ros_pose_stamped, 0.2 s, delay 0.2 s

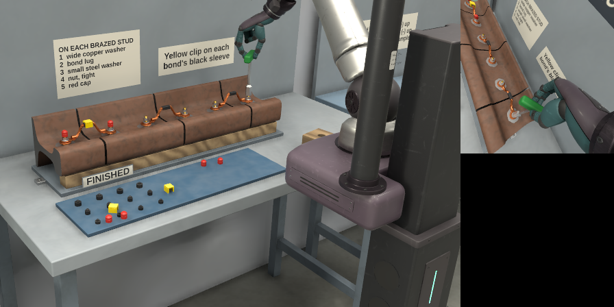R 684 -180 1046, -1 -1 -100, 81 58 -1, 14, tips 15 33 124, 23 61 125, 7 62 124, -10 43 56, -22 42 51. Base. Camera -711 1003 1539, 71 -57 -41, -61 -79 4
pose: {position: {x: 0.6844, y: -0.1797, z: 1.0461}, orientation: {x: -0.456, y: -0.890, z: 0.007, w: 0.000}}
gripper: {position: 0.0140}
thumb: {thumb_x: 0.0152, thumb_y: 0.0326, thumb_z: 0.1239}
index: {index_x: 0.0231, index_y: 0.0614, index_z: 0.1250}
middle: {middle_x: 0.0068, middle_y: 0.0617, middle_z: 0.1242}
ring: {ring_x: -0.0098, ring_y: 0.0427, ring_z: 0.0562}
little: {little_x: -0.0219, little_y: 0.0417, little_z: 0.0506}
base: {forward: 0.0000, left: 0.0000, turn_left: 0.000}

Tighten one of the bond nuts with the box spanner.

pose: {position: {x: 0.6839, y: -0.1805, z: 1.0388}, orientation: {x: -0.710, y: -0.705, z: 0.003, w: 0.001}}
gripper: {position: 0.0000}
thumb: {thumb_x: 0.0195, thumb_y: 0.0625, thumb_z: 0.1109}
index: {index_x: 0.0209, index_y: 0.0455, index_z: 0.1190}
middle: {middle_x: 0.0057, middle_y: 0.0491, middle_z: 0.1186}
ring: {ring_x: -0.0099, ring_y: 0.0429, ring_z: 0.0561}
little: {little_x: -0.0213, little_y: 0.0410, little_z: 0.0510}
base: {forward: -0.0002, left: -0.0001, turn_left: 0.000}
